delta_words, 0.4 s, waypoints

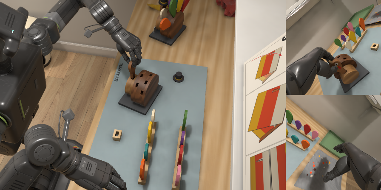R -110 782 326, 0 100 0, 98 0 -19, 96, tips 15 -12 123, 21 106 124, 4 106 125, -13 107 122, -28 104 102. L -44 878 860, 21 97 -15, -75 26 61, 8, tips 16 -38 123, 20 -63 126, 4 -59 126, -10 -40 66, -21 -39 60. Base. Camera 1073, 0 78 62, 100 0 0

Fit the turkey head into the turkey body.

R right 0 L down 26 tipaway 0 close 8t500495498i500503499m500503499r500499499l500500500 B500500500
